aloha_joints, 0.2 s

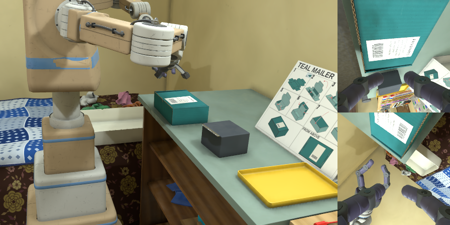R joints 85 69 -89 134 -30 6 -52, 345 -124 1039, 23 83 -51, -80 -14 -58, 20, tips 0 -19 146, 0 18 146. L joints 102 35 -106 118 -37 -9 -4, 415 49 988, 29 -60 -74, 96 19 22, 25, tips 0 21 146, 0 -21 147. Torso joints 504. Base. Camera -77 -1314 1336, 33 88 -34, 94 -33 5
[1.780, 0.606, -1.846, 2.054, -0.647, -0.165, -0.064, 0.20, 0.000, 0.021, 0.146, 0.000, -0.021, 0.147, 1.489, 1.201, -1.546, 2.336, -0.525, 0.103, -0.899, 0.16, 0.000, -0.019, 0.146, 0.000, 0.018, 0.146, 0.504, 0.000, 0.000, 0.000]

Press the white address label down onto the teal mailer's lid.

[1.843, 0.677, -1.837, 2.112, -0.679, -0.111, -0.039, 0.20, 0.000, 0.021, 0.146, 0.000, -0.020, 0.147, 1.512, 1.227, -1.535, 2.332, -0.545, 0.167, -0.882, 0.16, 0.000, -0.019, 0.146, 0.000, 0.017, 0.146, 0.503, 0.000, 0.000, 0.000]
